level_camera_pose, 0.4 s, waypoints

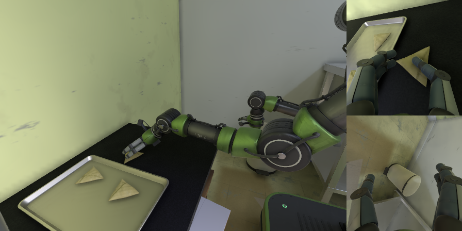R 414 463 839, 2 76 65, -21 -63 75, 126, tips 0 -75 146, 12 74 147, -12 74 147. L -200 394 561, -82 55 -15, 12 41 90, 33, tips 0 25 146, 12 -25 147, -12 -25 147. Camera 1003, -2 39 92, 100 4 0
R603616460502576565479437575126t500500500i500500500m500500500 L450599390418555485512541590033t500500500i500500500m500500500

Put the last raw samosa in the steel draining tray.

L477599377417555506535542584035t500502500
